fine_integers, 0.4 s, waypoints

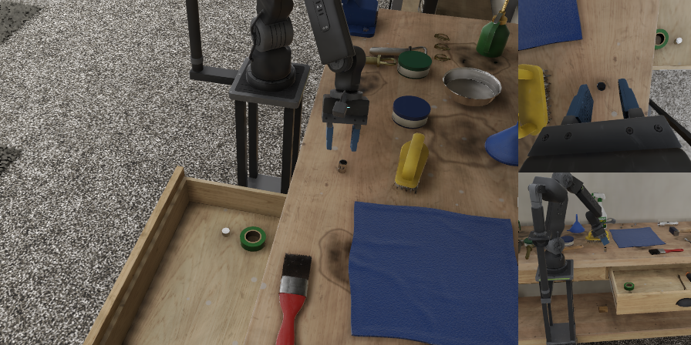R 286 226 237, 43 6 -90, 15 -99 1, 43. Camera 1212 266 1009, -70 -17 -69, -24 97 0
28645,22604,23738,-30287,-2309,-6992,4267

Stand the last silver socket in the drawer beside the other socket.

28401,23581,23538,-30243,-2378,-6928,4267
